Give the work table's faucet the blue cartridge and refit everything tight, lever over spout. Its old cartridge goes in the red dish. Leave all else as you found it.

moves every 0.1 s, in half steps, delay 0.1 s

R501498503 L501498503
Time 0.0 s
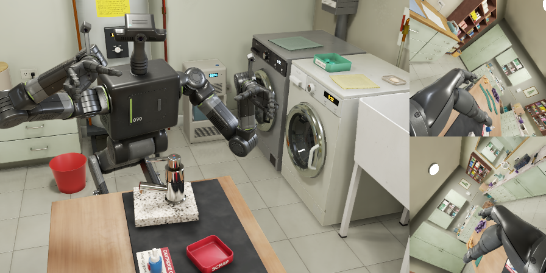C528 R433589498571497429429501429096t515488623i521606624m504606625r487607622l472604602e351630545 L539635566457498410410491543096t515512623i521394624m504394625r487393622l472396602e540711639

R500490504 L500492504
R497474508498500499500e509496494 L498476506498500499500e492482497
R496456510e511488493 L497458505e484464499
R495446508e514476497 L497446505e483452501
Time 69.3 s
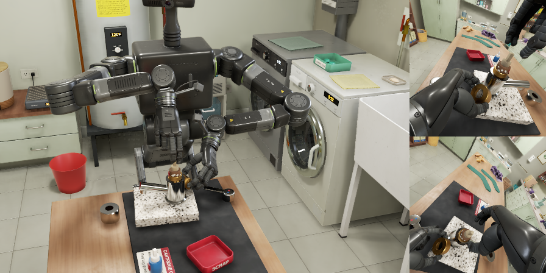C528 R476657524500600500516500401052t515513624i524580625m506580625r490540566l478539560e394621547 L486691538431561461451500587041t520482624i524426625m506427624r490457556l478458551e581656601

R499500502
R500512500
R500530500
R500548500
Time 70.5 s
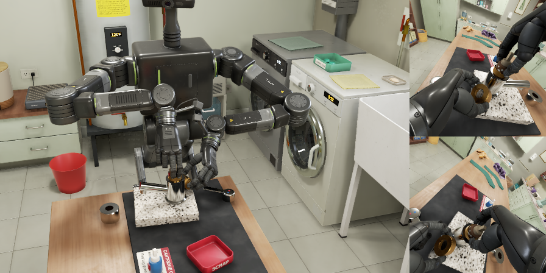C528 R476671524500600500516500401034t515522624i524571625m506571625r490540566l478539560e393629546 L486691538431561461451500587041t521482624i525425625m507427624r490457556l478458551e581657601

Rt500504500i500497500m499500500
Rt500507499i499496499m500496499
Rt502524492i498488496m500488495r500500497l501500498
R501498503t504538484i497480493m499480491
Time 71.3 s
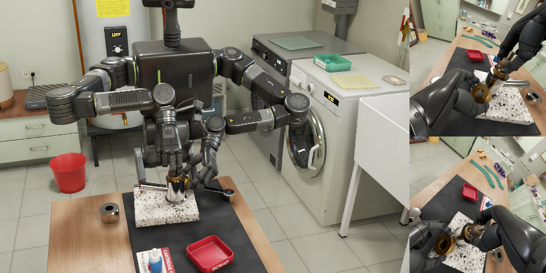C528 R476670524500600501517501401026t515526624i524567625m505567625r490540562l479539556e393628546 L486691538431561461451500587041t522482624i525425625m507427624r490457556l478458551e581657601

R501462503t505542479r500500497l500500498
R501462503m499479490l500500498 Lt495469491
R501458503r500501497l500500498
R501470503
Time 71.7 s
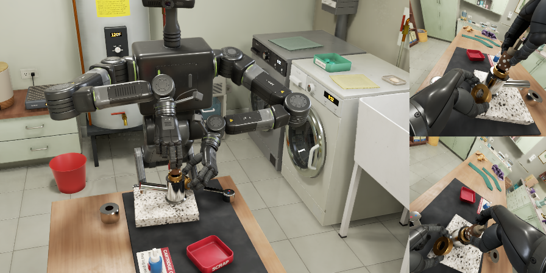C528 R476663524500600500516500401025t515527624i525567625m507567625r490540559l479539553e393625547 L486691538431561461451500587041t522482624i525425625m507427624r490457556l478458551e581656601

hold
R500502500r499501499l500501499
hold
hold
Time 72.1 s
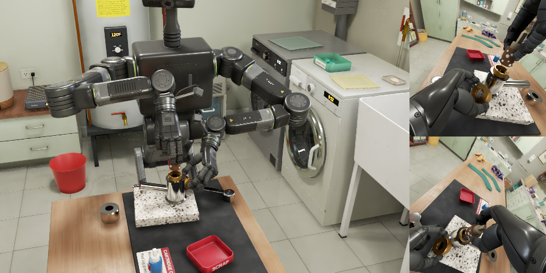C528 R476661524500600500516500401025t515527624i525567625m507567625r490541557l479540552e393623547 L486691538431561461451500587041t521482624i525425625m507427624r490457556l478458551e581657601

R504490493t505539482i496478492m499480491r500501499l500501499 L501500503t495471493i497516497m499513497
R510484480500498500500t504532487i496482494m499484493 L501484503t494474494i498514497m499511497
R522486450500496500500t503528490i497484495m499486494r500502499l500501499 L501472503t495477495i498513498
R534496424500492500500t503525492i497486496m499488496 L500464500t500478495i498511498m500511497e503476492
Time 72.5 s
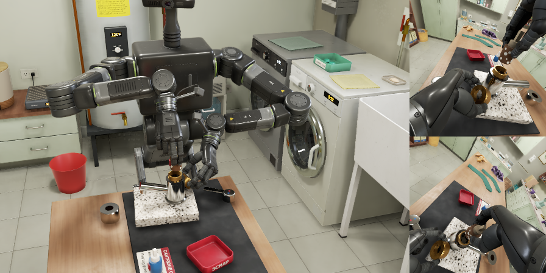C528 R479659519500600500518500402026t516526624i524568625m506567625r490543556l478541551e396623546 L486689539431562461451499587042t514483624i525427625m506426625r490457556l478458551e581655600

R541500408499492502500t502522493i498487496m499489496 L500474500t504479496i498509498e502480494
R543502402497492501500t502521494m500490497 Lm500510497e501490498
R544506400497490501500t502520494i498488497m500491497 Lt504480496
R542512403497490501500t502519495i498489497
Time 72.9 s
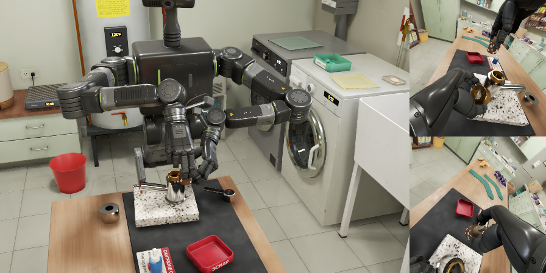C528 R486660501499600500523500403027t515525624i524567625m506567625r490544556l478542550e403623544 L486686538432562461450499587042t516483624i524426625m506426625r490457556l478458551e581652600

R541524405498492499500m500492497 Lt503481497
R540540407498492499500t501518495 Lm500509498
R536558416497492501500i499490497 L501498503i499509499
R531572428497494501500
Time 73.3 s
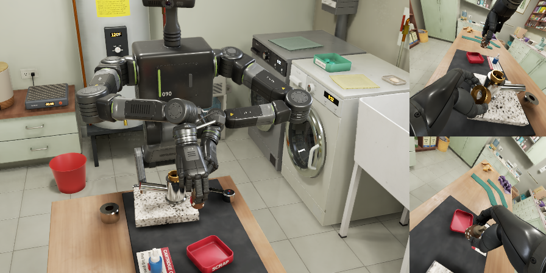C528 R495666481499600500529501404027t516525624i524568625m506567625r490544556l478542550e417625543 L486686538432562461450499587042t518483625i524426625m506427625r490457556l478458551e581652600

R527580439498494499500m500493497
R522580450t501517495
R515564465497496501500
R510540480
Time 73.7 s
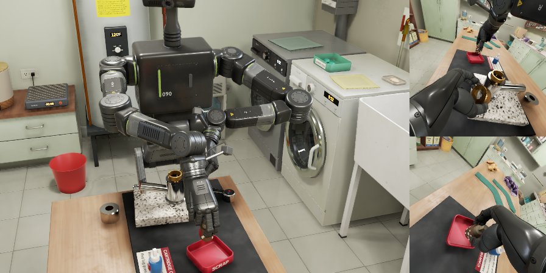C528 R500682468499600500533501406027t516525624i524567625m506567625r490544556l478542550e433633545 L486686538432562461450499587042t518483625i524426626m506426625r490457556l478458551e581652600

R503518492
R500504500498500499500
hold
Lt502482496m500509497
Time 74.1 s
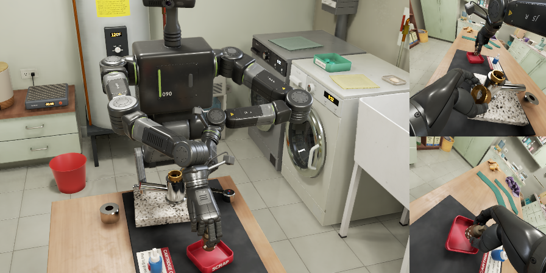C528 R501686466498600499534500406027t515525624i524567625m506567625r490544556l478542550e438636546 L486686539432562461451499587042t518483625i524426626m506426625r490457556l478458551e581652600

hold
hold
L498496503
R496498502 L495496504
